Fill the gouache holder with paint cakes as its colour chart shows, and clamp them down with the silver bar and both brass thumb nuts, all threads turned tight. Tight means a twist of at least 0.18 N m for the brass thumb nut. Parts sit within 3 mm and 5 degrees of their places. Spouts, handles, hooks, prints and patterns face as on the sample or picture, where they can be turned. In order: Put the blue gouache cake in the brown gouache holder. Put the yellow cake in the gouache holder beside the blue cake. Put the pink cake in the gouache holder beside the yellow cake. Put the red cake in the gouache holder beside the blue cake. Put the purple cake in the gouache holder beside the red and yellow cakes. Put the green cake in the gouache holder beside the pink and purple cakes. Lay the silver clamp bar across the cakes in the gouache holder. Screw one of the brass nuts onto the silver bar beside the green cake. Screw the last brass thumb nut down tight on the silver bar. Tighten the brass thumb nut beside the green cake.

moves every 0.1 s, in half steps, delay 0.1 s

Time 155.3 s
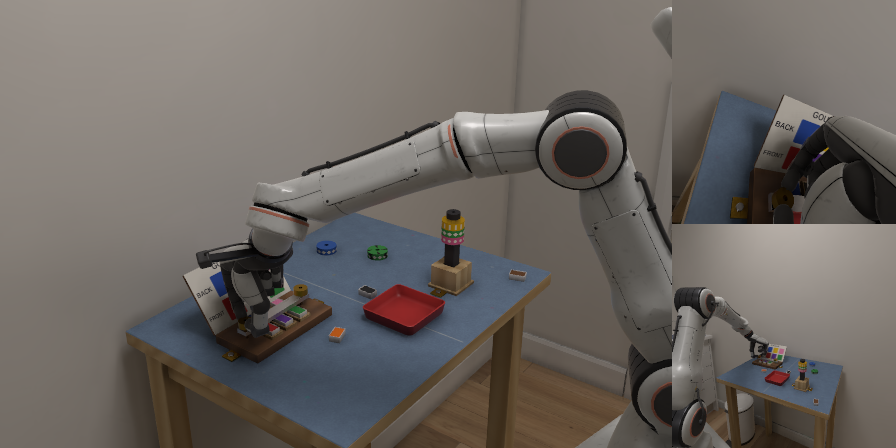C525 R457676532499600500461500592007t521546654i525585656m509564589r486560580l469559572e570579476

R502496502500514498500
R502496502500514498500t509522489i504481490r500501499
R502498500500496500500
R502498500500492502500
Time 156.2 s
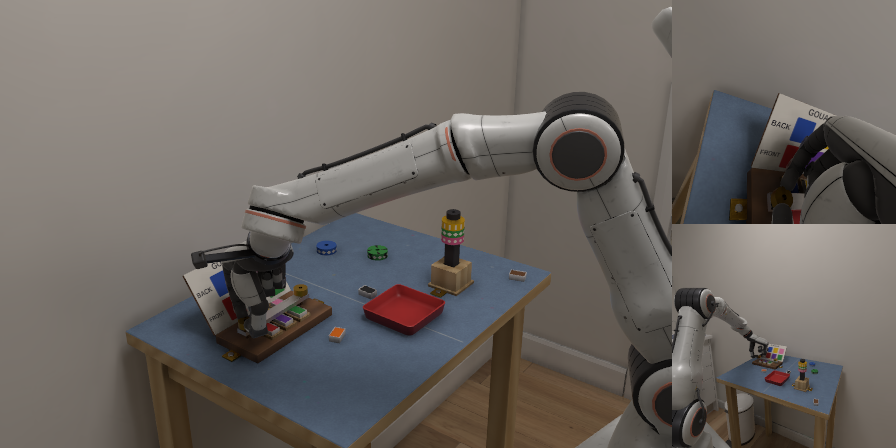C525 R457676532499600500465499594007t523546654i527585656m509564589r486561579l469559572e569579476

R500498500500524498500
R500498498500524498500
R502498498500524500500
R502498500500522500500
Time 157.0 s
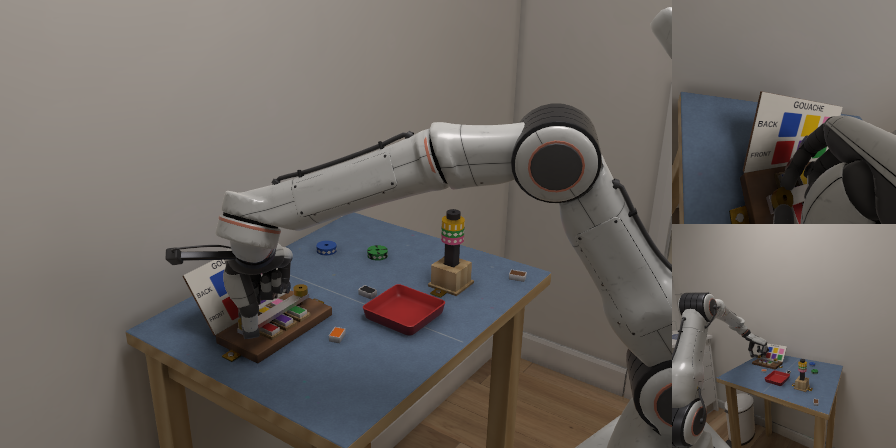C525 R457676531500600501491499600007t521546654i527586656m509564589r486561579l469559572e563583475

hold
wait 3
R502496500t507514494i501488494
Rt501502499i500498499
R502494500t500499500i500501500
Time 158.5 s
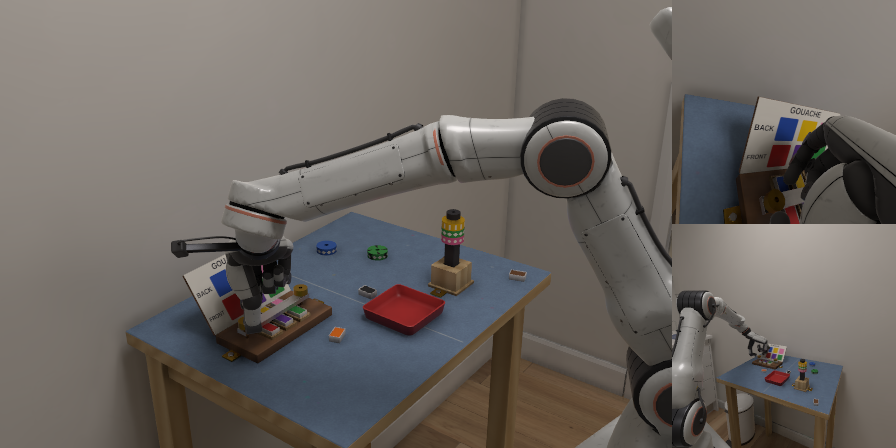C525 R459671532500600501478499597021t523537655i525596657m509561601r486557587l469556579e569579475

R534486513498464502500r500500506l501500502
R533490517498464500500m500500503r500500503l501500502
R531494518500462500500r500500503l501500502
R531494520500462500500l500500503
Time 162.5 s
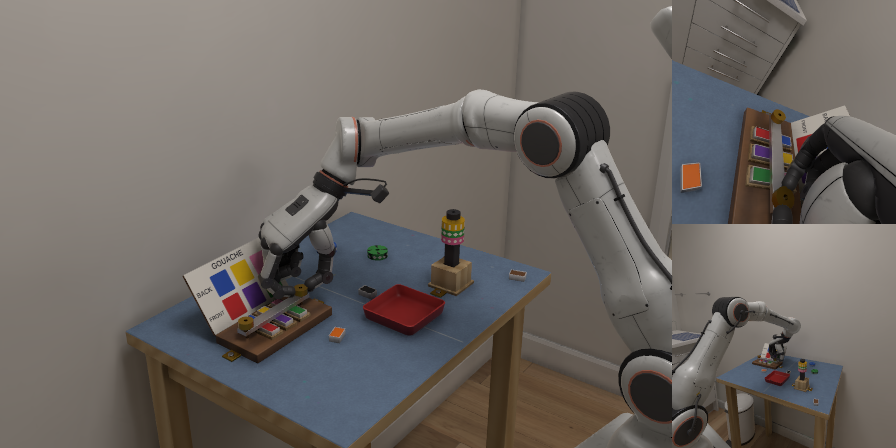C525 R477677558500600500409500459007t523544653i526585655m509562599r486557588l470557579e573586503

R504496497500534502500m500500496r500501496l500501497
R504496497500536500500t505521491m500500496r500501496l500501497
R504498497502534500500
R504498497502534500500i502480489m500501496r499501496l500501497
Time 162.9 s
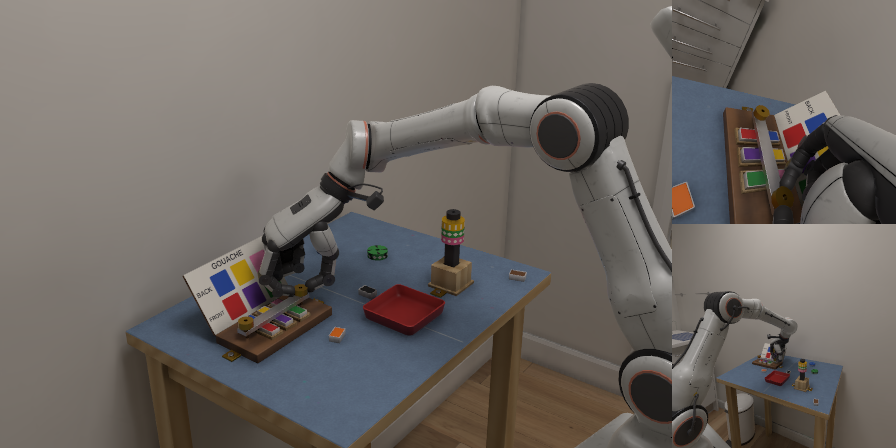C525 R478676559500600499401500486006t521545653i528584656m509561593r486558583l470558575e578581497

R503498495502534500500
R503498495502534500500
R503498495502534500500t508521491m500502498r500502499
R503498495502534500500
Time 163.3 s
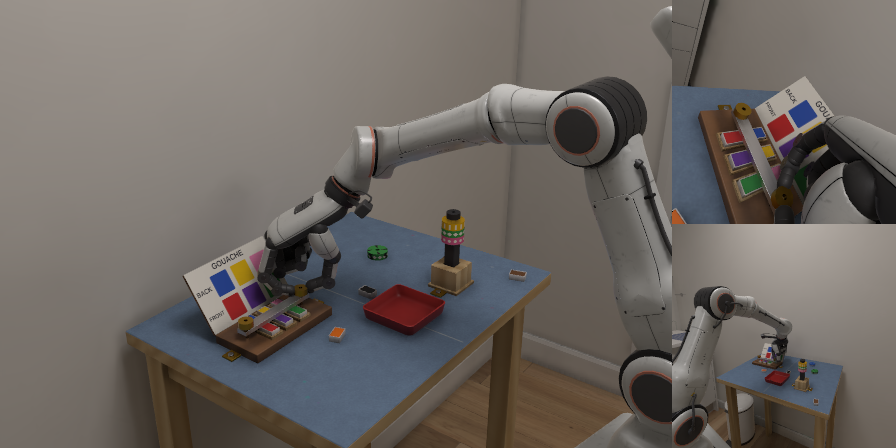C525 R478676559500600499400500508006t521546653i531583656m509563590r486559580l469559573e580579493

R503498495502534500500
R504498497502536500500
R504498497502536500500
R504498497502534500500t510520491r499501499
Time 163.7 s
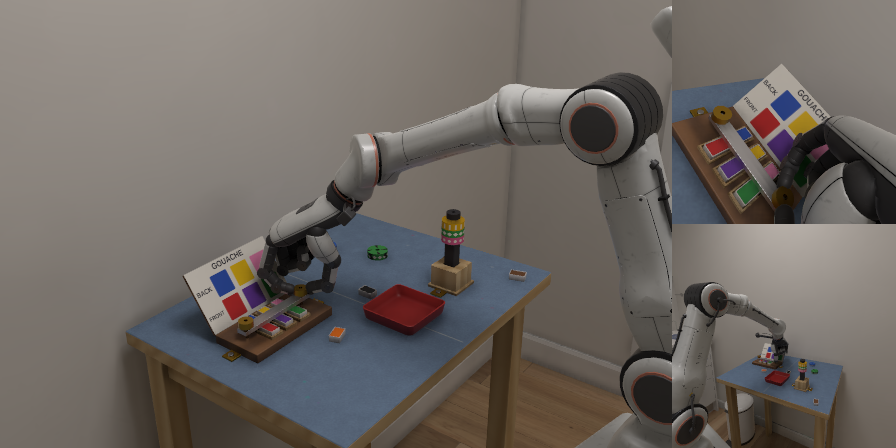C525 R478676559500600499407500537006t520546653i532583656m509564589r486560580l469559573e584576487

R504498497502534500500
R504498497502534500500
R504498497502534500500
R504498497502534498500
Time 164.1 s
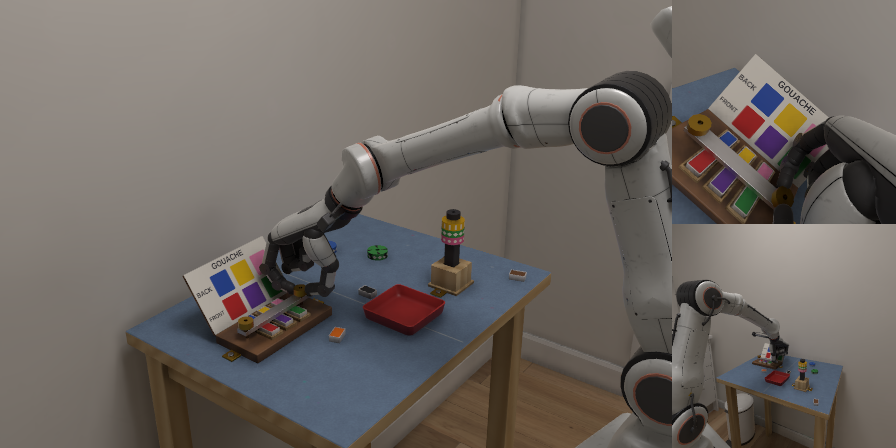C525 R479676559500600499420500559006t522546653i532583656m509564589r485561580l469559572e585575483

R504498497502534498500t510520491i498480489
R504498497502534500500
R504498497502534500500
R502498498502536500500
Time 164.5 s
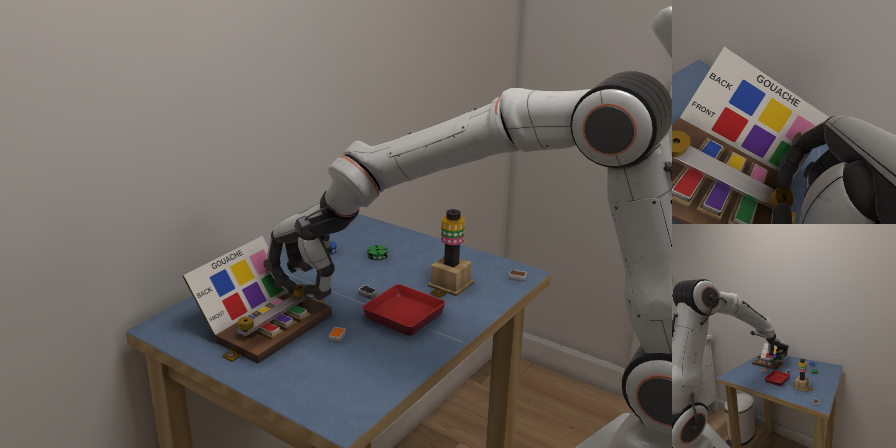C525 R479676558499600499437500578006t524546654i533583656m509564589r485561580l469559572e584575481

R502498498502536498500
R502498498502536498500t510521490i497480488
R502498498502536500500
R504498499502534500500
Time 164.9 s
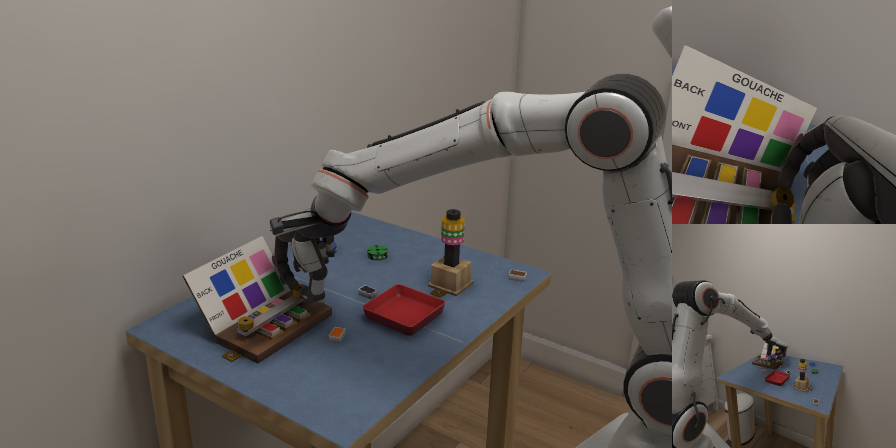C525 R479676558499600499459500591007t527546654i527584656m509564589r485561580l469559572e581575481

R506496499502534498500t506519492i502484492
R504496499502536498500t504521491i503483491
R504496497502536500500
R504496497500534500500t503518492i503484492
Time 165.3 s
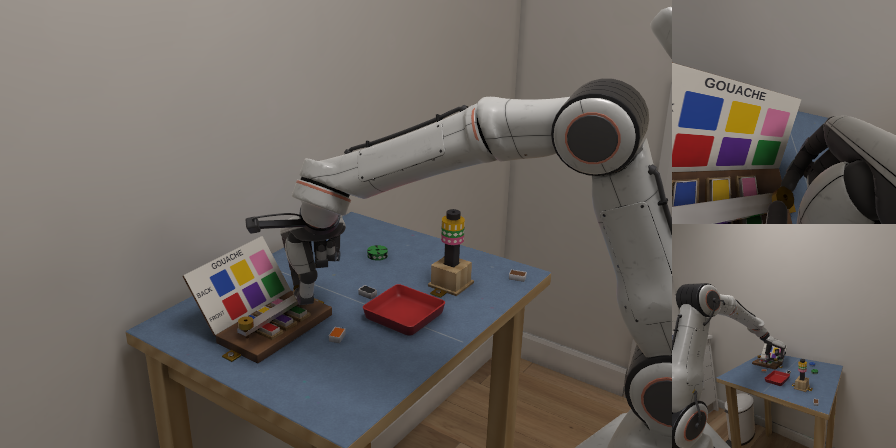C525 R479677558500600500481500598007t529546654i525584656m509564589r485561580l469559572e578577481

R502496500500534498500t503520491i503482490
R502496500500534498500i504482490
R502498500500500500500
hold
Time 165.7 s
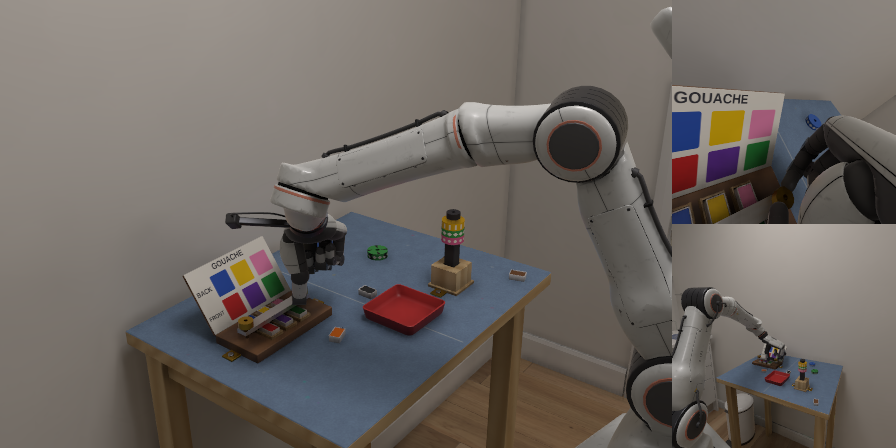C525 R479677558500600500500500600007t528546654i527584656m509564589r485561580l469559572e573578481

hold
Ri502481489
hold
hold
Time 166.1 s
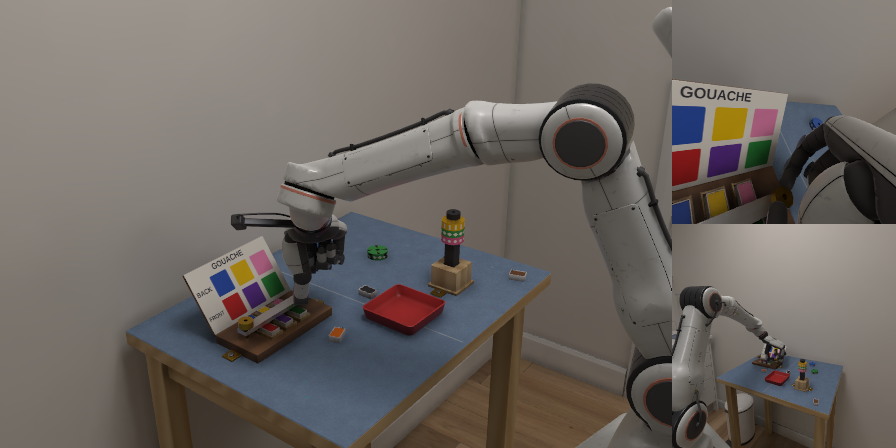C525 R480676558500600500497500600007t530545654i530584656m509564589r485561579l469559572e574578481

R500498500500506500500i499480488
R500498500500514500500
R500498498500520500500
R502496498500522500500i504482490
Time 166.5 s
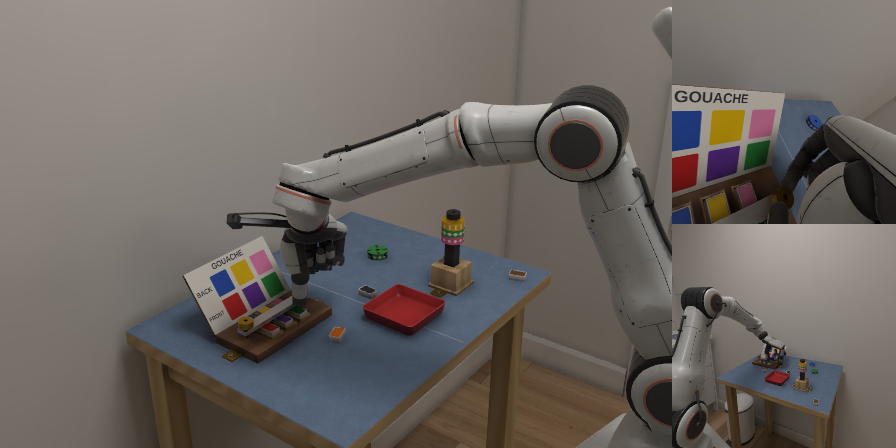C525 R479677558499600500506500600007t527545654i525584656m509564589r485561580l469559572e572579482

R504496499500518500500
R502496500500512500500
R502496500500510500500i502481489
R502496500500508500500
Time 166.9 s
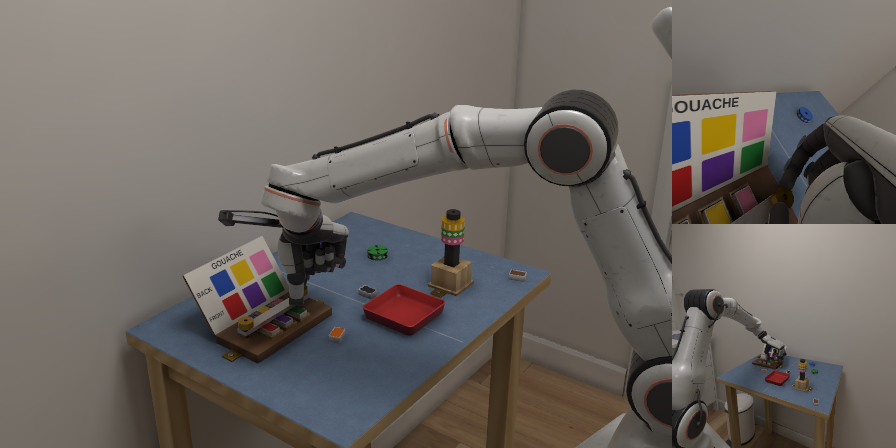C525 R479677557499600500515500599007t527545654i528584656m509564589r485561580l469559572e570580482

R502496500500508500500
R500498500500508500500i499480488
R500498500500512500500
R500496500500518500500t505521491i495479487
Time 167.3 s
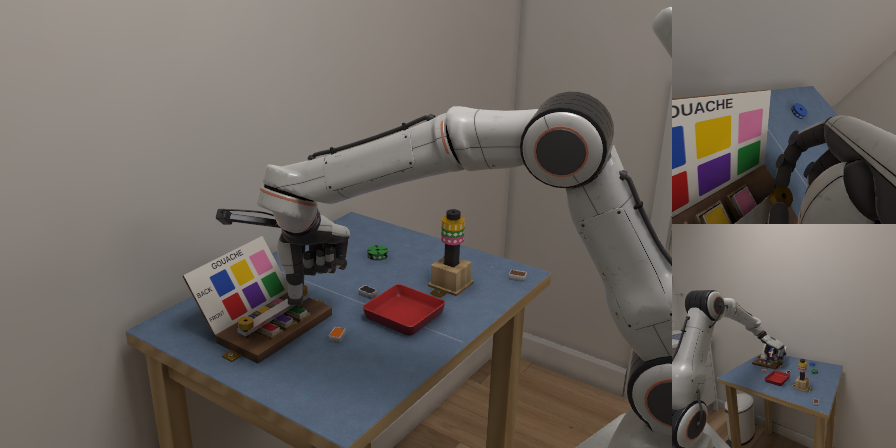C525 R479677557499600501523500597005t527546654i540581655m509564589r485561579l469559572e568581483

R500496502500522498500i490480486
R504496501498522498500
R510496497498516500500t499519490i501481488
R511494494500510500500
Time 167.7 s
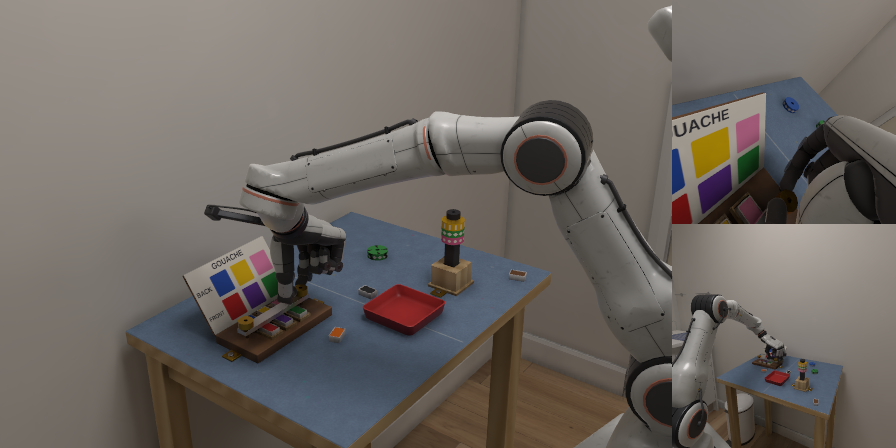C525 R478677558500600500536500593004t531548653i526582655m509564589r485561579l469559572e563584484

R513494494500504500500
hold
R504496499500500500500
hold
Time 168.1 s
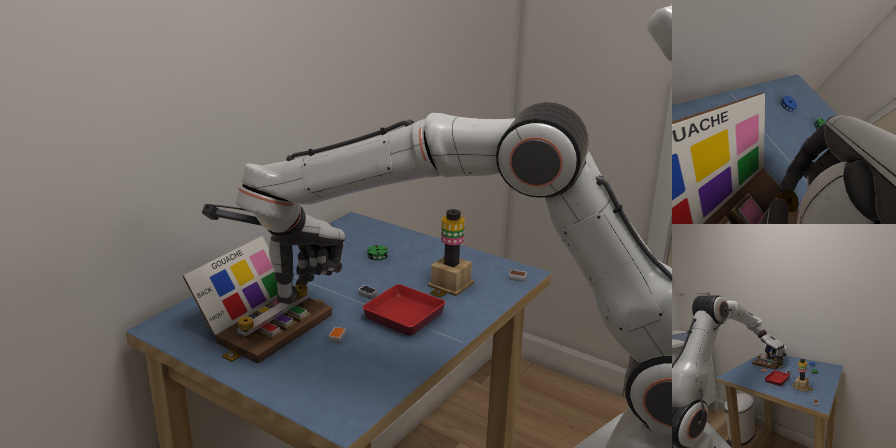C525 R478677558501600500537500593004t529548653i526582655m509564589r485561579l469559572e562585485

hold
hold
hold
R502498500500500500500
hold
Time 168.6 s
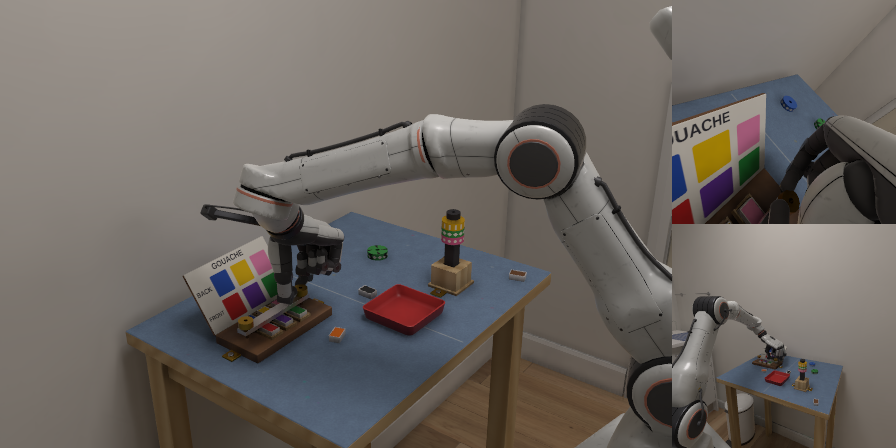C525 R477677558501600500538500593003t528548653i526582655m509564589r485561579l469559572e561586485

Rt500517492i503483490
hold
R502498500
hold
Rt501520491i504480490r501501500l499500500
Rr502501500l498500500
Rr501500500l499500500
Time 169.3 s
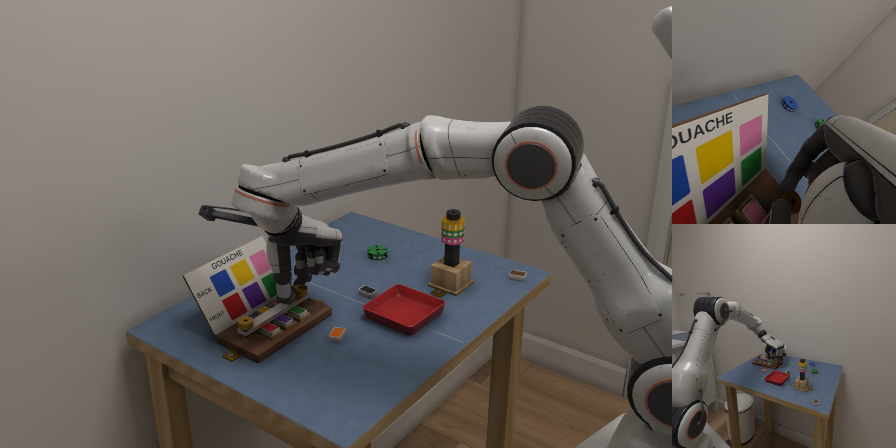C525 R477677558501600500537499593003t527549653i526581655m509564589r486561579l468559572e561586485

Rt501511496i502489495
Rt500501499i500499499
Rt500499500i500501500r499500500
Rt500499499i500501499l501500500
Rt500499499i500502499
Rt501498499i500502499
Rt499492501i499510500m500498505r500498503l501498503
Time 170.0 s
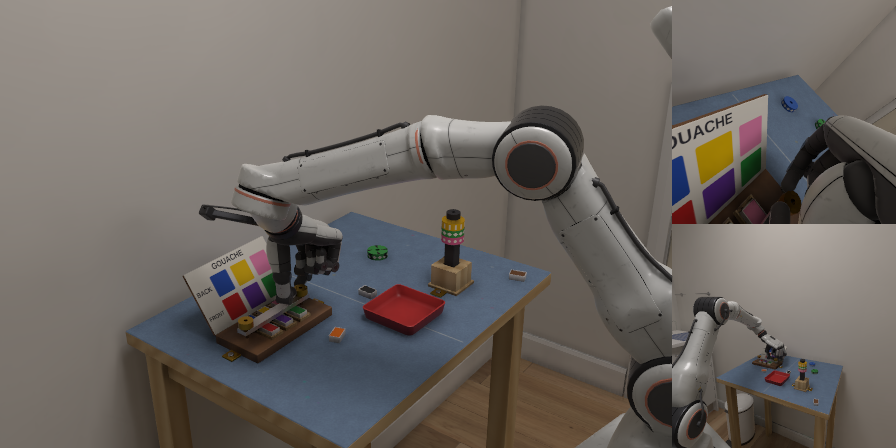C525 R477677558501600500537500593007t527546652i526584655m509564589r486561580l468559572e561586485

Rt498491502i498512501m500499508r500499505l501499505
Rt498495502i499508502m500499508r500495507l501499506
Rt498500501i499502501m500500509r500498508l501499503
Rm499499508r500499507l502497505
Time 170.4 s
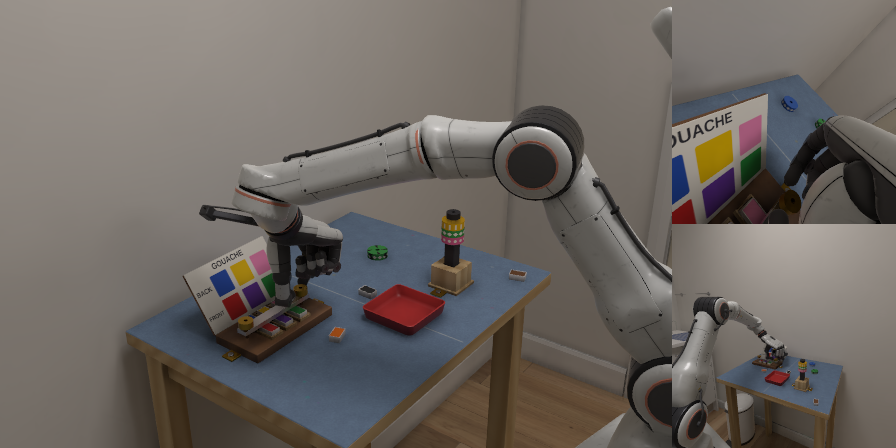C525 R477677558501600500537500593019t525538654i524595656m509563597r486557586l469558578e561586485

Ri500499500m499499507r500501505l501498504
Rr500500503l501498504
Rr500500502l500500503
hold
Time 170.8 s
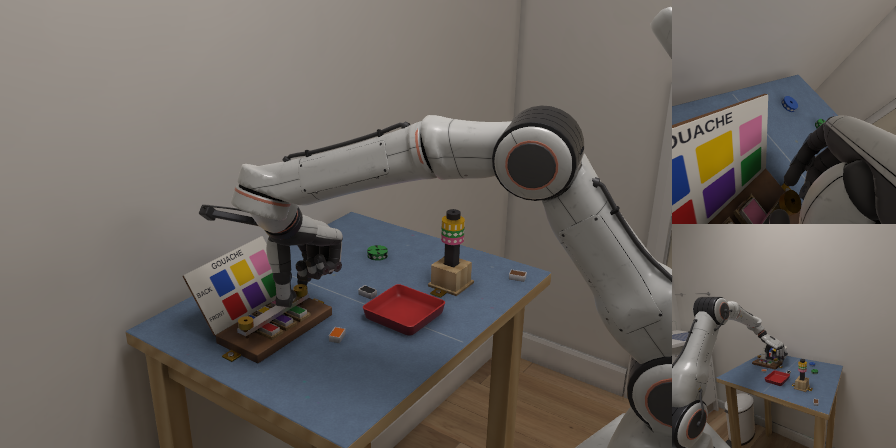C525 R477677558501600500537500593017t524539654i524595656m508561605r486557593l470555583e561586485

R508496499
R516492496t500501501
R516490496500500502500t500500501
R510492497
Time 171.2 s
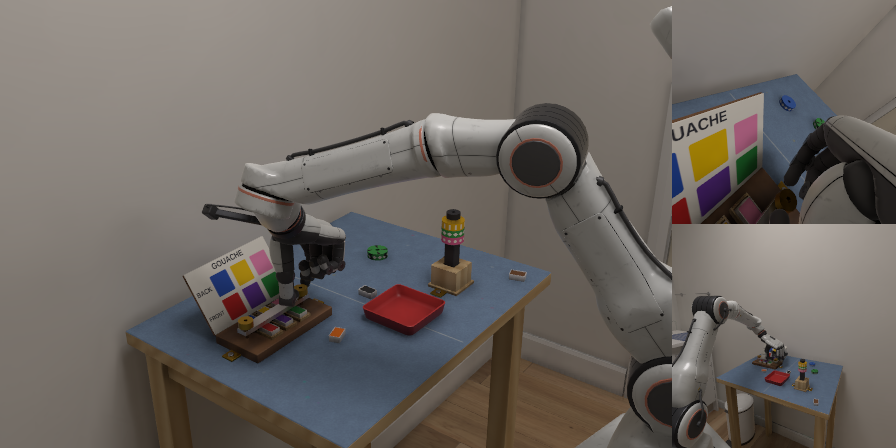C525 R479676557500600500538500593017t524540655i524595656m508561605r486557594l470555584e563584484

Rt500500499
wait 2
R504498499500502500500t500504500i500495500
R504498499500504500500t500510500i501490500
R502498500500504500500t500511500i501488500
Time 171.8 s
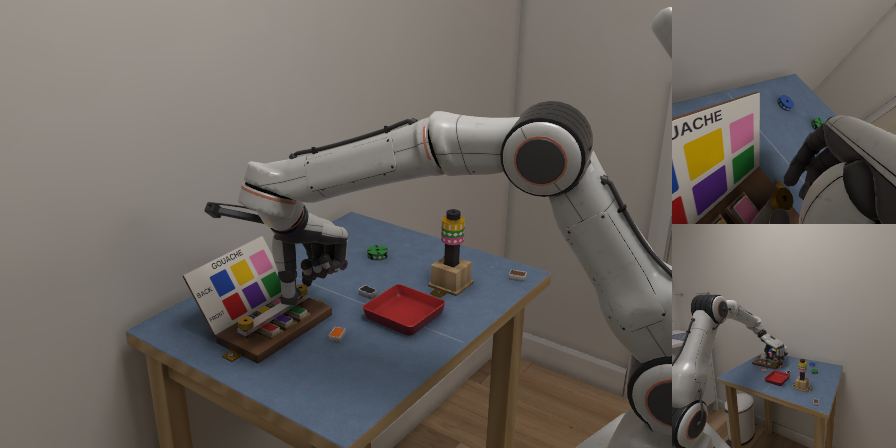C525 R479676557500600500538500592014t524542654i524592657m508561605r486557594l470555584e563584484

R502498500500504500500t500497500i500499500
R504500501500506502500t502502497i501497496m500500499r500500498l501500499
Rt502511493i502488492m500500496r500500496l501501496
R502498500498504500500t503521491i504482490m500500495r500500496
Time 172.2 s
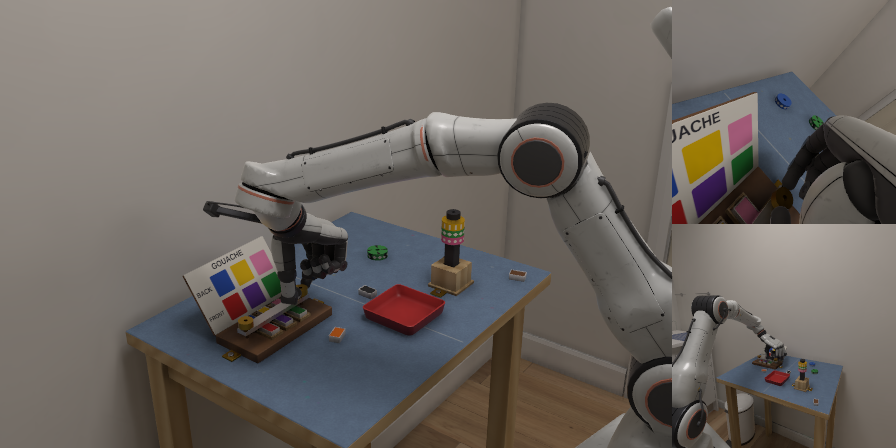C525 R479676557500600500542500591009t524543654i525587655m509561604r486557593l470555584e562585484

R502496502500506500500m500500495r500500496l501501496
R502496502500512500500t503522491i504481491m500500495r500500496l501501497
R502496500500518500500m501500496r500500496l501501497
R500496502500522500500m501500496r500501496l500501497
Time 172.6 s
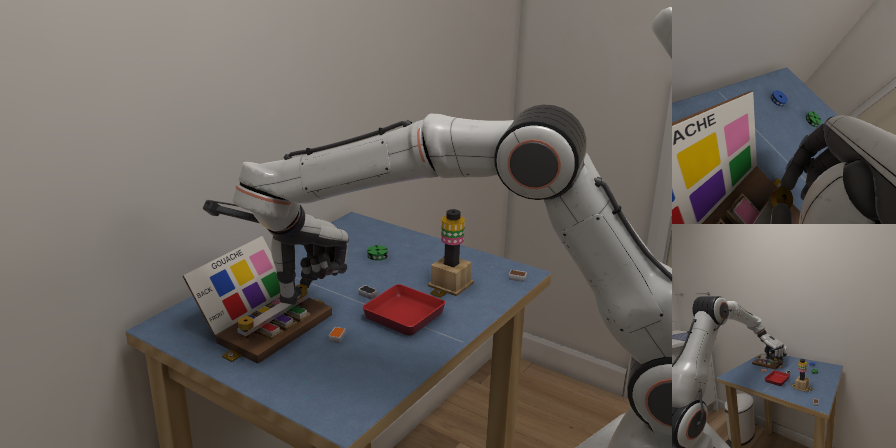C525 R479676557500600500548500588007t524545653i528586655m509561597r486557587l470557578e560587485

R500498502500524500500m500500496r499501496l500500497
R500498502500522500500m500500496r499501496l500501497
R502498502500522500500i500481490m500501496r499501496l500501497
R502498500500522500500
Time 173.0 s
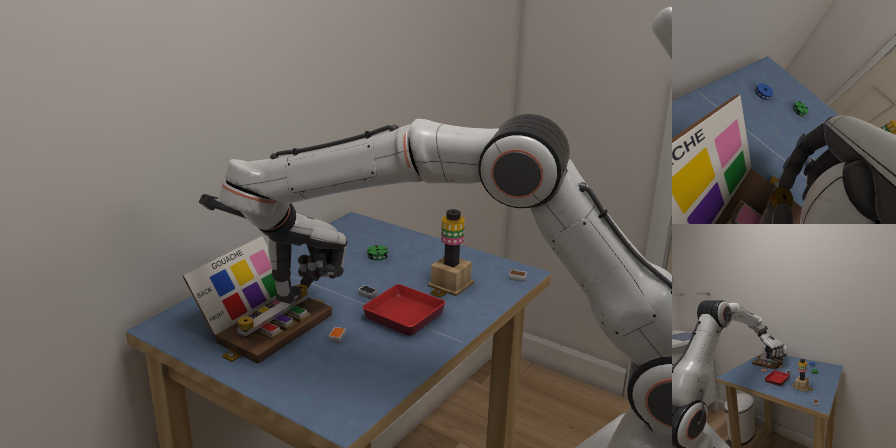C525 R479676557500600500561500579006t522546654i529585656m509562593r486558583l470558575e556590487

R502498500500522500500t507521490m500502498r500502498l500501498
R502498500498514500500
hold
hold
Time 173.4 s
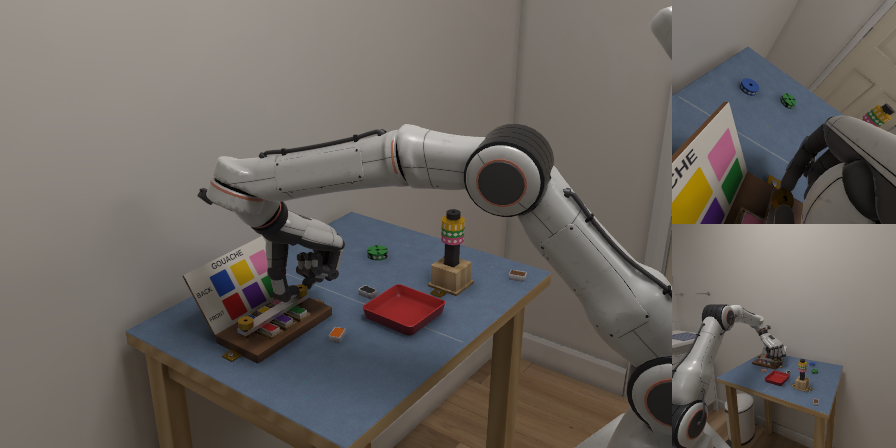C525 R479676557500600500571501570007t521546654i526585656m509564590r486560580l469559572e553593489

R504498499500512500500
R504498497500522500500
R502498498500524500500
R502498498500524500500
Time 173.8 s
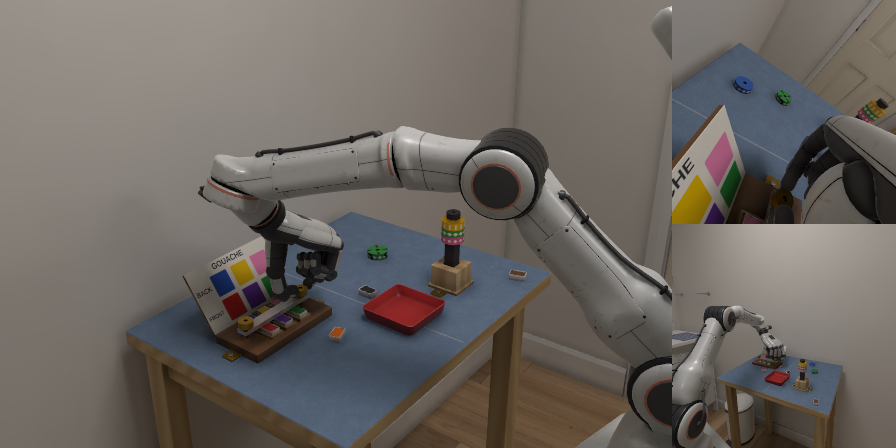C525 R479676557500600500578500563007t521546654i526585656m509564590r486560580l469559572e550596490

R504500497500524500500
R504500497500524500500
R504500497498524500500
R504500497498524500500t510521490m500500499r499501499
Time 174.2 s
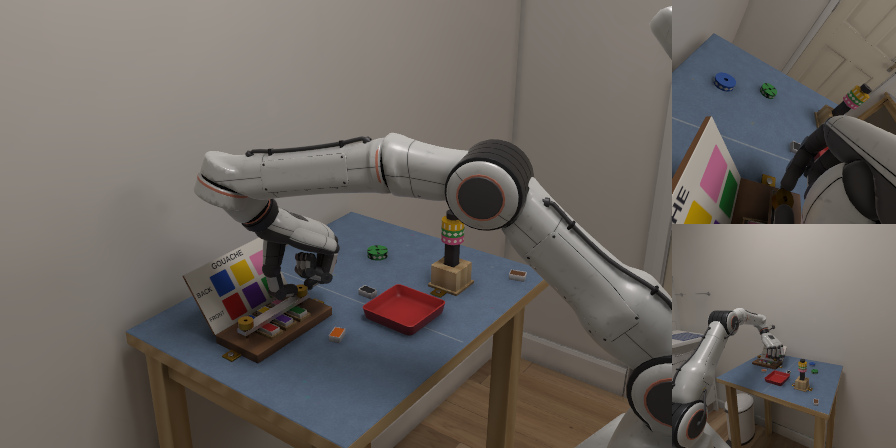C525 R479676557500600500587500549007t521546654i526585656m509564590r486560580l469559572e546601493

R504500497500516500500
hold
hold
R504498497t508516493i502486493
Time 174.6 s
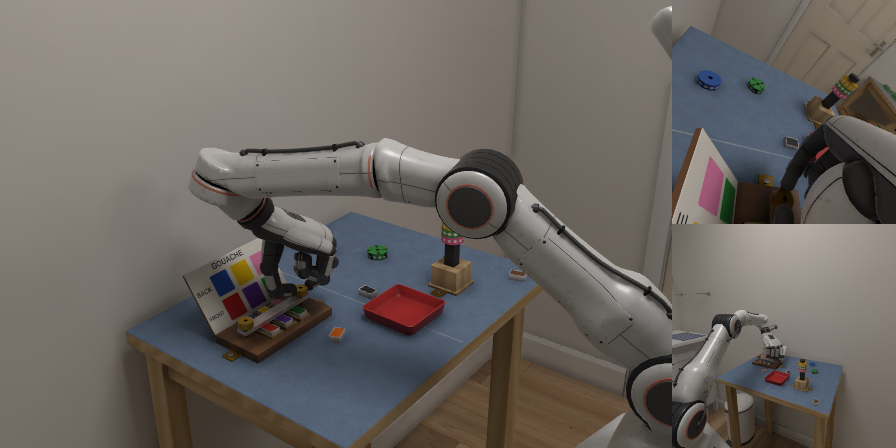C525 R479676557500600500591500542007t521546654i526585656m509564589r485561579l469559572e545603494

Rt502506498i500495498
R504496497t500499500i500501500
Rt499498500
R502494500t499498500i500502500
R502492500t500498500i500502500
